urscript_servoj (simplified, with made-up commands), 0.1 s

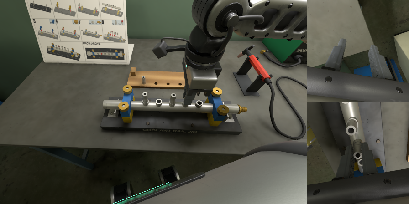R joints 91 56 -80 137 -82 97 11, 292 -179 109, 0 0 -100, 94 -34 0, 14. L joints 115 73 -88 116 -77 109 -101, 361 331 218, 8 6 -99, -57 82 1, 41. Torso joints 322. Base. Head -17 54. Camera 110 -22 386, 57 -18 -80, -30 -95 0
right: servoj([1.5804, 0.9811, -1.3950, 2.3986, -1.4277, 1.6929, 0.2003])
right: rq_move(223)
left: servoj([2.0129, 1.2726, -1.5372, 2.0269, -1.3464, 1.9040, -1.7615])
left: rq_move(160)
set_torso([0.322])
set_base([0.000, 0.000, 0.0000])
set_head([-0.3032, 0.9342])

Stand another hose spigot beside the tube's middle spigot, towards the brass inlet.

right: servoj([1.5806, 0.9779, -1.3956, 2.3974, -1.4280, 1.6924, 0.2023])
right: rq_move(195)
set_base([0.000, 0.000, -0.0001])
set_head([-0.3046, 0.9333])
